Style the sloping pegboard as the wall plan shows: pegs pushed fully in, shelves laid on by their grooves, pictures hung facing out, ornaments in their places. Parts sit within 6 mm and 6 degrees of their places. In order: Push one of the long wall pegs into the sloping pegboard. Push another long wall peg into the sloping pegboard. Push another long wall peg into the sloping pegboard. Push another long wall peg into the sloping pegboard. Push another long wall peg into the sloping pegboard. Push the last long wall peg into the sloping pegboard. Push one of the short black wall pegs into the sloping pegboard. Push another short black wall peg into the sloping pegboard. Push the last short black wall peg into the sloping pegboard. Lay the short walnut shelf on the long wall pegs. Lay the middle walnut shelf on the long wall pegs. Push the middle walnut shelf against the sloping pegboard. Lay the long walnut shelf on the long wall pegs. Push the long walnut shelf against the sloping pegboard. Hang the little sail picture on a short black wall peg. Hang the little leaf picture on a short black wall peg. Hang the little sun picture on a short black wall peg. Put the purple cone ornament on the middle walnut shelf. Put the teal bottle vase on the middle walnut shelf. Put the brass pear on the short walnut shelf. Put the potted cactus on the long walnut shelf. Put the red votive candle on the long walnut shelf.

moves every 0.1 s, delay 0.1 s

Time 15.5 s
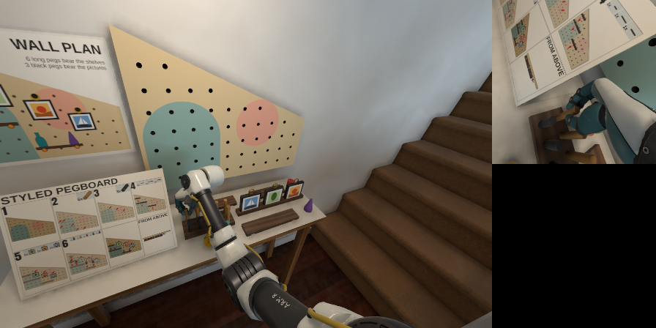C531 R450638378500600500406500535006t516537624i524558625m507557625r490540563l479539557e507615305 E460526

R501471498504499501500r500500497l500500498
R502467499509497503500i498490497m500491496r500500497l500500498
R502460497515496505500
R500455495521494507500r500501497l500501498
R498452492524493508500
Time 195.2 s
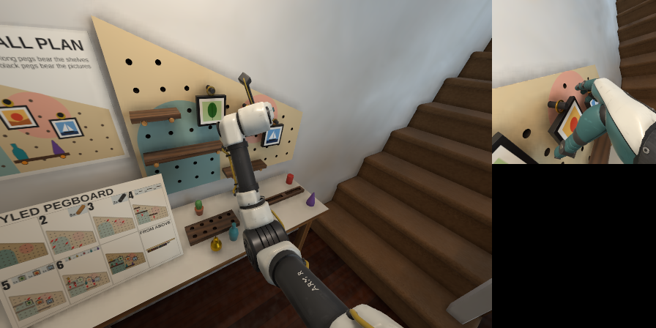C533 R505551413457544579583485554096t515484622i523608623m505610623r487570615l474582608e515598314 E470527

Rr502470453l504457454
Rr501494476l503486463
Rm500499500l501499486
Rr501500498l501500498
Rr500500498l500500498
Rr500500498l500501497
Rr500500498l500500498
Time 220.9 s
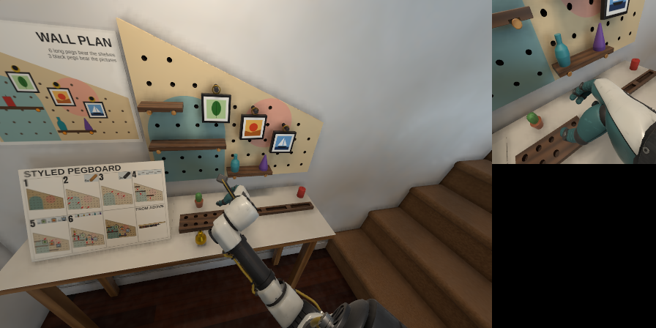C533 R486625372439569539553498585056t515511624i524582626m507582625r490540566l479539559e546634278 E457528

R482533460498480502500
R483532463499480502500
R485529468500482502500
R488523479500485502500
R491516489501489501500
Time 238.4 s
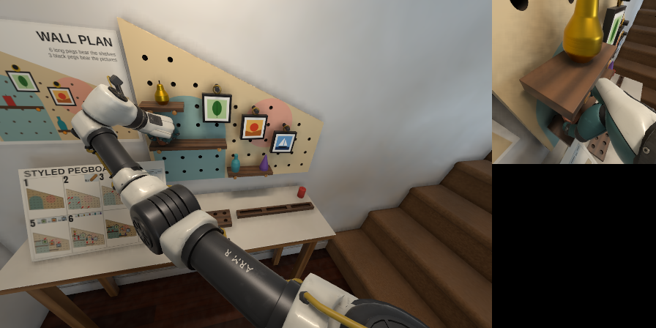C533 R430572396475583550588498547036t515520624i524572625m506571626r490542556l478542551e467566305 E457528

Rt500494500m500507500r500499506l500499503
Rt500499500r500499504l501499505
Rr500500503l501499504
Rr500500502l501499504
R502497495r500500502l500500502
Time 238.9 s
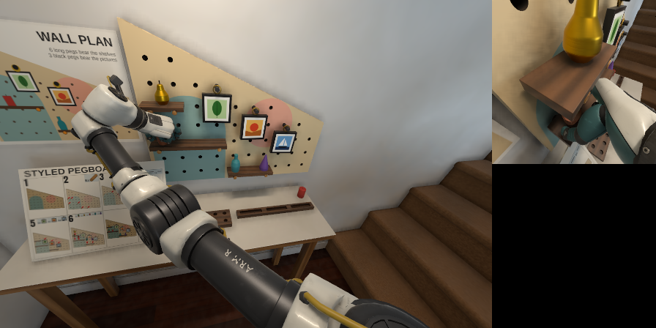C533 R430572396475583550588498547052t515513624i524580625m506580626r490540562l479539558e467566305 E457528

R505494489r500500502
R508492484r500500502l500500501
R510490480
R513492478501501500500
R517496478501503501500
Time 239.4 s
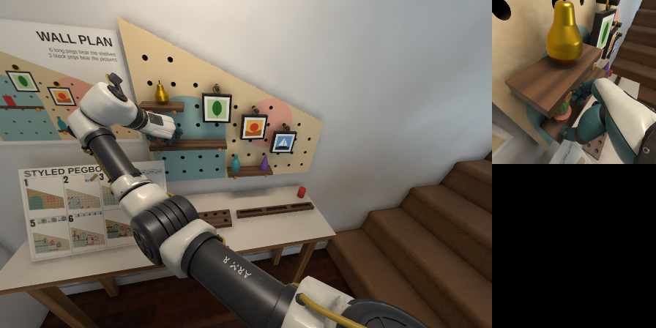C533 R434569389475582551588498547052t515514624i524580625m506580626r490540565l479539560e467575301 E457528

R528505481501506502500
R540517488500509502500
R549529496500510501500
R552534503500510500500
R552535507500509500500
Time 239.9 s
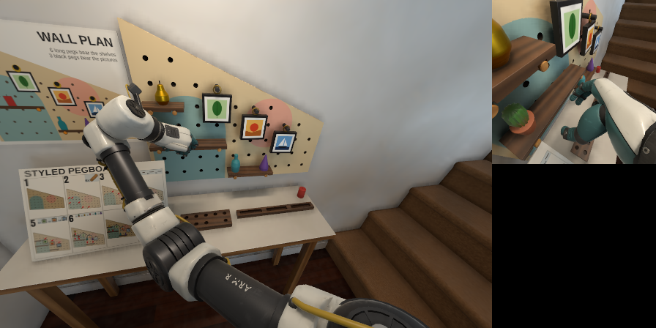C533 R453577384479581555594501535052t515514624i524580625m506580626r490540565l479539560e475594300 E457528

R551534510500508500500
R551534512500507500500
R551533513500506499500
R551532512500506499500
R552532512499507499500
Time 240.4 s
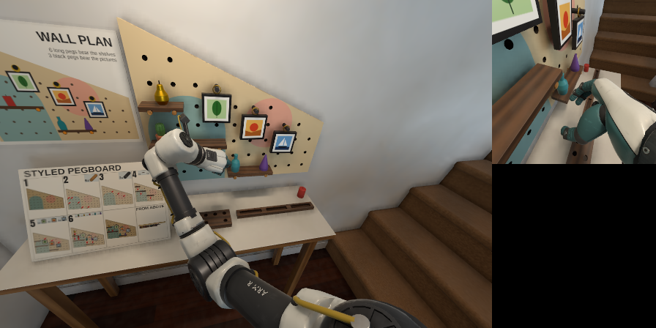C533 R481597390486581557597501522052t515514624i524580625m506580626r490540565l479539560e495611305 E457528

R552530512499507499500
R552529513500506499500
R552528513500505499500
R553526514499506498500
R553525515499506498500
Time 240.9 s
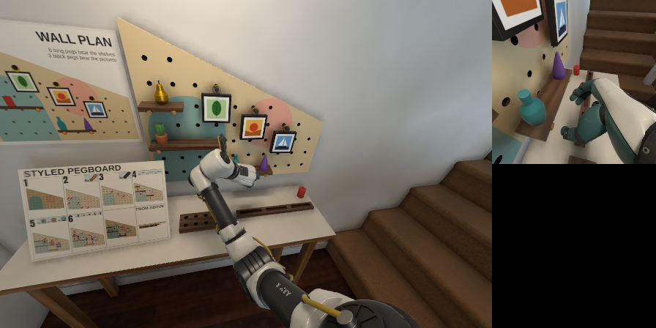C533 R509614398494582557599499512052t515514624i524580625m506580626r490540565l479539560e521618308 E457528

R555525516500505498500
R555522517500505498500
R555520518500505499500
R556518518500504499500
R557516517501503499500
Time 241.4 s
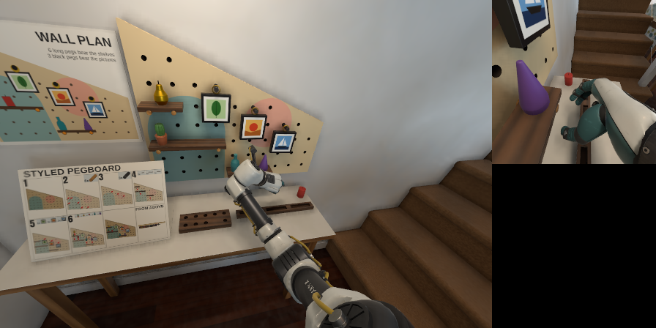C533 R542629409502582556600496501052t515514624i524580625m506580626r490540565l479539560e546615311 E457528

R558515516501503499500
R559514514501503500500
R558513513502503501500
R553512511502502501500
R544511508502502501500
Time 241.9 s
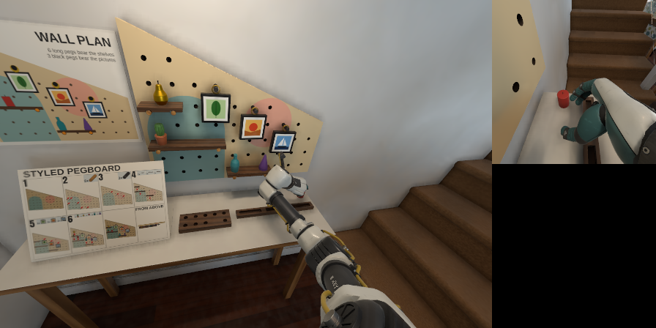C533 R573637417504581558600497496052t515514624i524580625m506580626r490540565l479539560e564607311 E457528

R532510506503501502500
R518507504503500502500
R507502501501499501500
hold
R499497498500500500500
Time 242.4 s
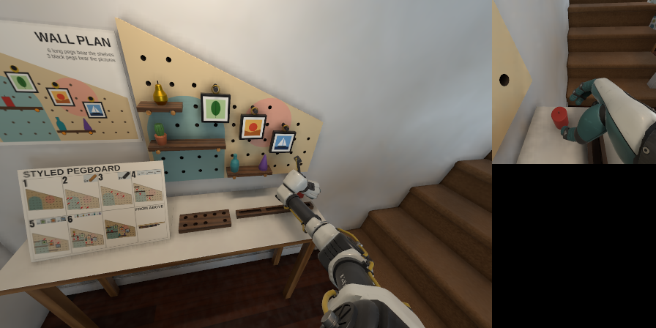C533 R582641420502580560600500496052t515514624i524580625m506580626r490540565l479539560e567604311 E457528

hold
R500502501i500499500
R500509506
R499515509
R499517510
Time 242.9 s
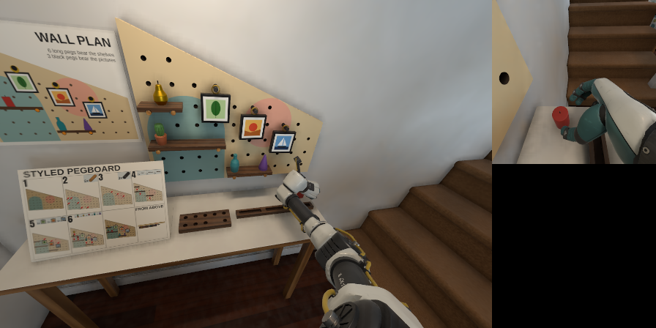C533 R582644422502580560600500496051t515514624i524580625m506580626r490540565l479539560e561606313 E457528

R500515510500501500500
R500512508
R499508505
hold
R500498498
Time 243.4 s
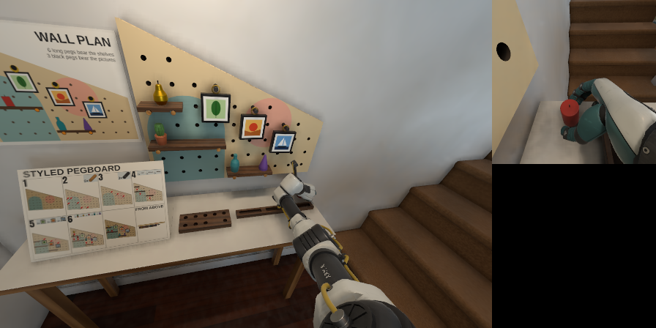C533 R582652427503580560600500495051t515514624i524580625m506580626r490540565l479539560e551605318 E457528

hold
hold
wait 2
R499496498
hold
hold
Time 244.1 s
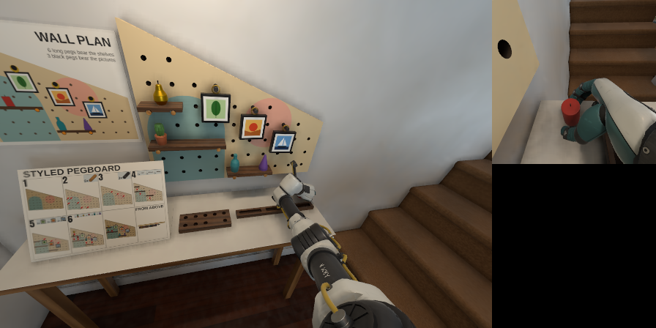C533 R582652427503580560600500495051t515514624i524580625m506580626r490540565l479539560e551605318 E457528

hold
Rt500512500i500488500m500488500
Rm500487500
Rt500511500i500488500m500487500
Rt500499500
Rt500506498i499497499m500497498l500500499
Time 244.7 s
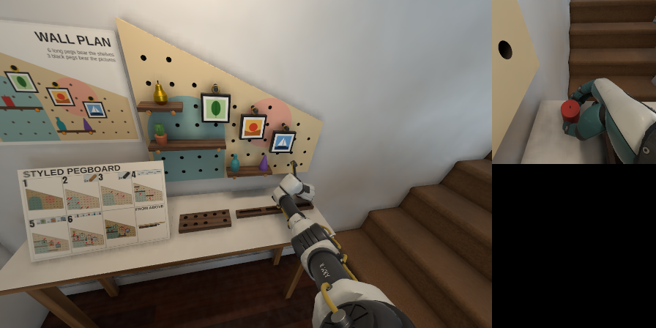C533 R582652427503580560600500495032t515521625i524568626m507568627r490540565l479539560e551605318 E457528

Rt501515496i499495498m500495497r500500498l500500497
Rt502523494i499494498m499493496r500500497l501500497
Rt502520495i499492498
R499492497t502520495i499490498m499490497r500500497l501501498
R498483498t501519495m500490497r500500497l501500498
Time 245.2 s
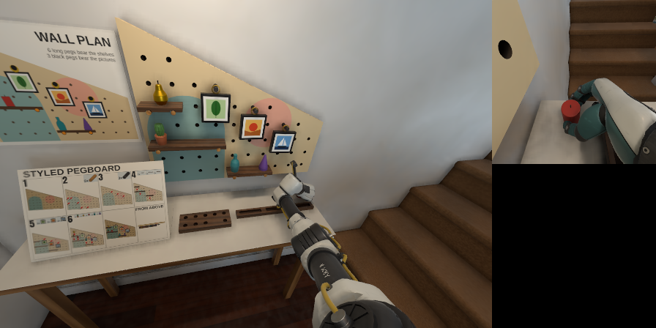C533 R582651427503580560600500495029t515524624i524568625m506568625r491540562l479539556e551605318 E457528

R495480495501499499500l500500498
R488483490501498496500r500500497l500500498
R475486482501497495500
R461483477501496495500r499501497l500501498
R452480474500496496500
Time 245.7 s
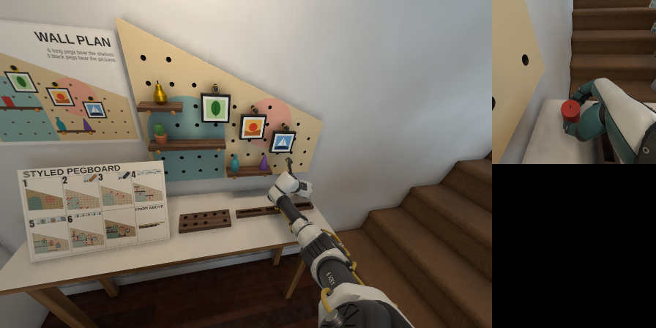C533 R571642421505579562600494499029t515524624i524568626m506568625r490540558l479540553e558610311 E457528

R448479473499496497500
R448479473498496498500r500501499l500501499
R448479473497495498500
R448478474497495499500
R448476475497495500500r500502499
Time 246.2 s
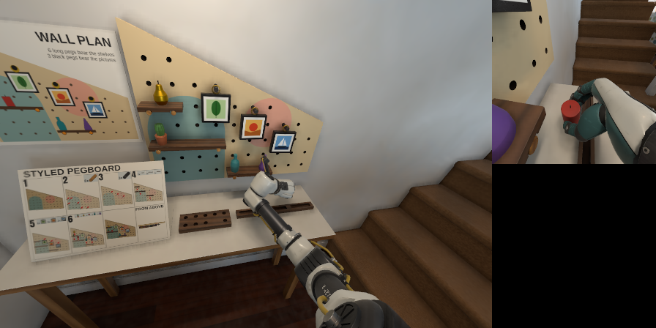C533 R544632407504581559599490508029t515524624i524568626m506568625r490541557l478542552e551618306 E457528

R449473477498494500500
R450469479498493501500
R452466483498493501500
R453463486499492501500
R453461487499492502500
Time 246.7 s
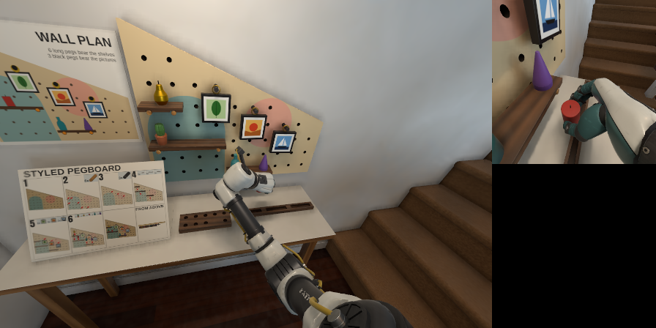C533 R515614396495583556597491522029t515524624i524568626m506568625r490543556l478542551e530621306 E457528

R455459488500493502500
R455457488500493502500
R457458489501493502500
R457457489501494502500
R457457489501494502500
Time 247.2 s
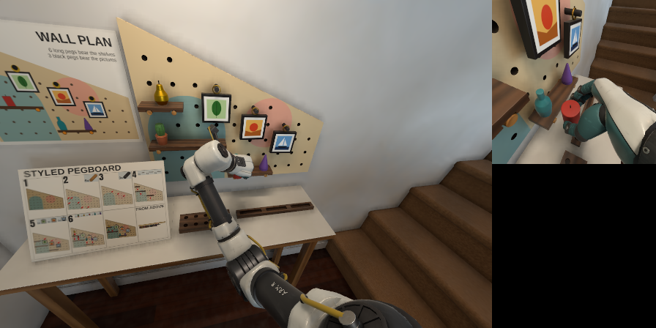C533 R491592391485582555594495533029t515524624i524568626m506568625r490543556l478542551e504613307 E457528

R457457489501494502500
R457457490501494503500
R456458492501495503500
R455459496501495502500
R455463501501495502500
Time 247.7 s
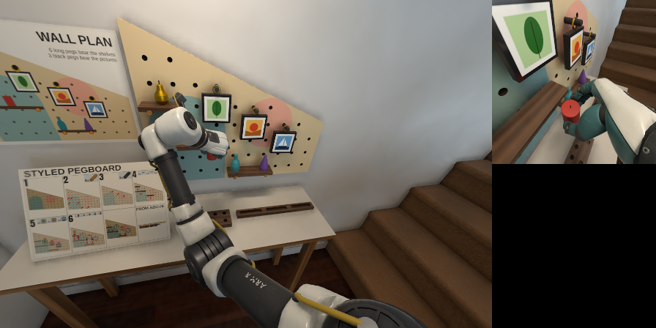C533 R469573388477581554591498541029t515524624i524568626m506568625r490543556l478542551e482596306 E457528

R457470508501495503500
R464480513
R476492515500498502500
R487499511
R496500504
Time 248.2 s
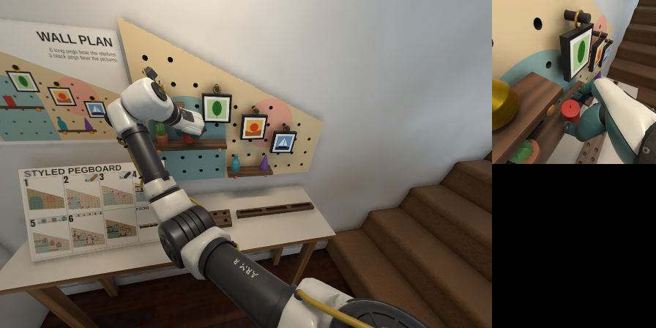C533 R453565394472580553589500546029t515524624i524568626m506568625r490543556l478542551e475582308 E457528

hold
hold
hold
R500498499
R500498500
R500501506
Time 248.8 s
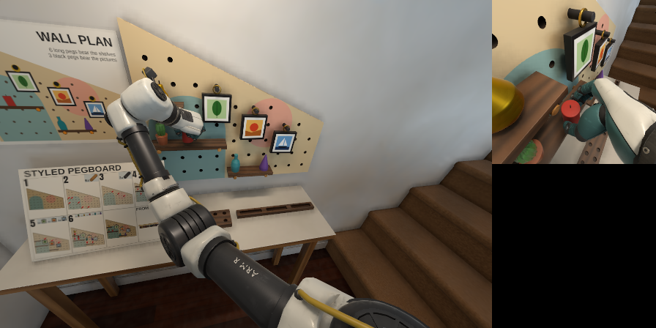C533 R453565394472580553589501546029t515524624i524568626m506568625r490543556l478542551e475582308 E457528

R499504513500499501500i498490497l500500499
R499506514
R499507511499500501500
R499507506
R499505501
